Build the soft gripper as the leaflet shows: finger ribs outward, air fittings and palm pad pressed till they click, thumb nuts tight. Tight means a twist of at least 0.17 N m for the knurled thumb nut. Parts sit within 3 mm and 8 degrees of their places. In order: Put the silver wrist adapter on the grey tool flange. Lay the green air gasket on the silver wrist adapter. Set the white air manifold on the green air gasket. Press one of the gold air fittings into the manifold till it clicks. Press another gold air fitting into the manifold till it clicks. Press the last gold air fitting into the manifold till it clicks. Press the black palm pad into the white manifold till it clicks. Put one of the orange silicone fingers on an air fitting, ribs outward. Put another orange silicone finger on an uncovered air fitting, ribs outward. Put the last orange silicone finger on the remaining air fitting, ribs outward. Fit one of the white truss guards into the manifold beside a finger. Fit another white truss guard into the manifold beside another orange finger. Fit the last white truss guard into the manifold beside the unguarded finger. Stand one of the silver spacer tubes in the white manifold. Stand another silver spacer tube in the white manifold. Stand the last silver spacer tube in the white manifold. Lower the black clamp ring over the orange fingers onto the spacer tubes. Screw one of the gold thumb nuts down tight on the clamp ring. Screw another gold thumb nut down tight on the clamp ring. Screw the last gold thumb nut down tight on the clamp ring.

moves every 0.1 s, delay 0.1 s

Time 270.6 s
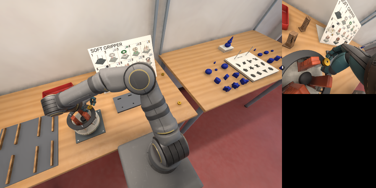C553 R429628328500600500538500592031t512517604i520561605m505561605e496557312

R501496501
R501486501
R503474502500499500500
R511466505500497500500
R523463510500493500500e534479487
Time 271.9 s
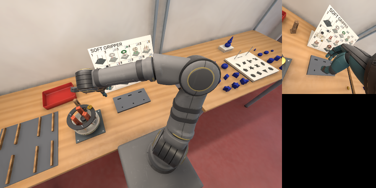C553 R457608340500600499507501600031t513517604i520561605m505561605e535548305

R572491523501480500500
R573496521501480500500
R573501518500479500500
R573505516500479499500
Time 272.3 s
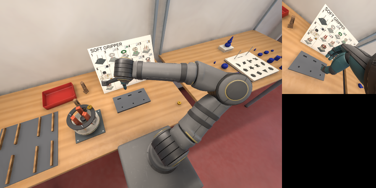C553 R479605347499600500484500599031t513517604i520561605m505561605e563564305

R572509513500479499500
R572513511500480499500
R571517509500480499500e530567461
R571520507500480499500e521564461
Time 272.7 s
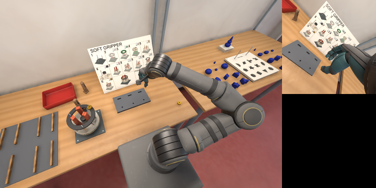C553 R505608352499600500459500591031t513517604i520561605m505561605e583591291

R570523505500480499500
R569525503500481499500
R567527501500482499500
R565530500500482499500e499530469
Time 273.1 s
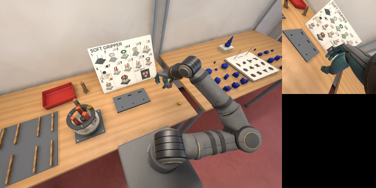C553 R525614354499600500443500582031t513517604i520561605m505561605e586605281

R560533500500483499500e498519470
R555536500500485499500e498506472
R547539500500487499500e498505476
R540542500500489499500e498504481
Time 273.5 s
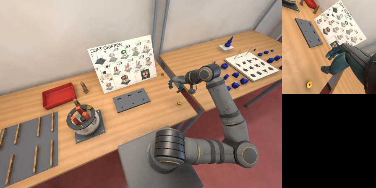C553 R545625354499600500428500569031t513517604i520561605m505561605e586614271

R531543500500492499500e498503484
R524544500500494499500e498504488
R515542500500496499500e498504490
R509539500e498502491
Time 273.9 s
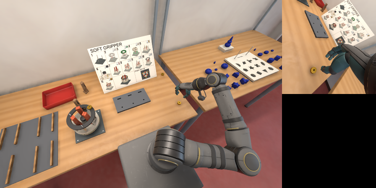C553 R558640353500600500421500561031t513517604i520561605m505561605e585615265

R504528501e499498494
hold
hold
hold
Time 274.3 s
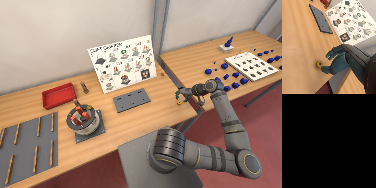C553 R559649353500600500420500560031t513517604i520561605m505561605e585615263

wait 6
R499500501
hold
hold
R499508500t500497501i500504500m500503500
R499515500
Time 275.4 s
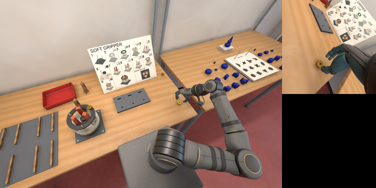C553 R559649353500600500420500560031t513517604i520561605m505561605e585615264

R499520499
R499520500500499500500i500501500
R499518500
R499515501e500500499
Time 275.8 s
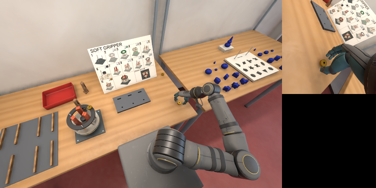C553 R559655353500600500420500559037t512514605i520564605m505564605e584617263

hold
hold
hold
hold
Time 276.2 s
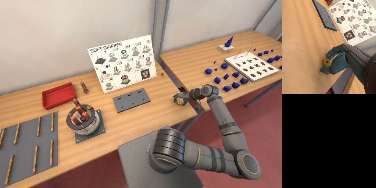C553 R559658353500600500419500559037t512514605i520564605m505564605e584617263

Rt500504500i500497500m500497500
Rt500507500i500495500m500495500
hold
Rt500506500i500495500m500495500
Rt500506500i500495500m500495500
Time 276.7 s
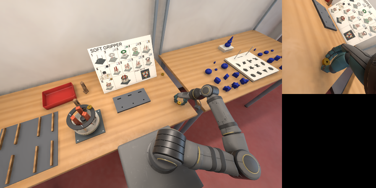C553 R559658353500600500419500559026t512521605i520559605m505559605e584617263

Rt500505500i500495500m500495500
Rt500505500i500495500m500495500
Rt500503499i500499500m500499500
Rt501508498i500497499m500498499
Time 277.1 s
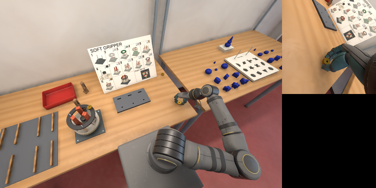C553 R559658353500600500419500559020t512523605i520556606m505555606e584617263

Rt501513496i499495499m500495498
Rt501516495i499493498m500493497
Rt501514495
Rt501514496i499492498m500492497
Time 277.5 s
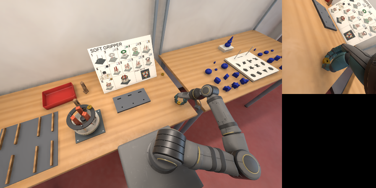C553 R559658353500600500419500559018t513525604i520556606m505556605e584617262

hold
hold
hold
R500498500
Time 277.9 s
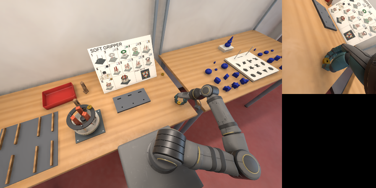C553 R559658353500600500419500559017t512525605i520555606m505555605e584617262

R498487500
R495473499500498500500
R484461495500494500500
R472456491500489500500e503486505
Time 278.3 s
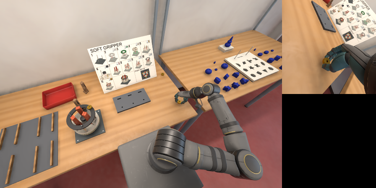C553 R558653353500600500419500558017t512525605i520555606m505555605e585615263

R459458485500484500500e503487506
R450462482500481500500e503490510
R443468479500478500500e503490514
R439471478499476501500e503490521
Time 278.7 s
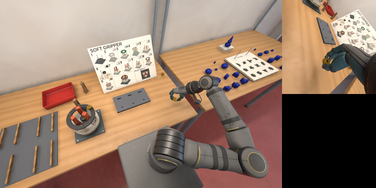C553 R545639348501600500410500544017t512525605i520555606m505555605e586610264

R437475477499475501500e503490525
R436477476499475501500e502490531
R435479476500475500500e501492537
R435480476500474500500t503515496
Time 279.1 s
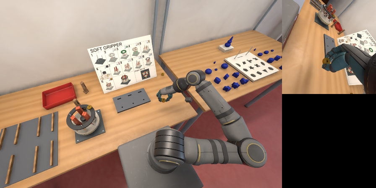C553 R525631341500600500402500518017t512525605i520555606m505555605e587607271

R435481476500474500500
R435482476499474501500
R434484476499475501500
R435485476499475501500
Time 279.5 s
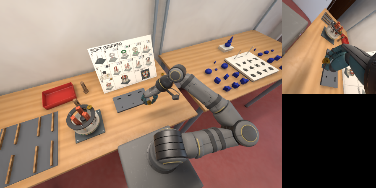C553 R505625333501600500401501489017t513525605i520555606m505555605e586603286

R435487476500475501500e472482564
R435488476500475501500e464482565
R434489476500475501500e455482565
R434490476500475501500
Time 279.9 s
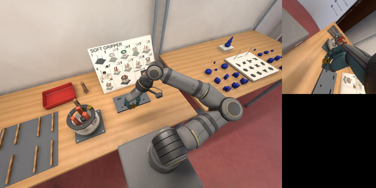C553 R484621325501600500407501462017t514525605i520555606m505555605e578596307

R434491476499475501500
R435493476499475501500t500514495i499492497
R435495476500474501500
R435496476500474501500
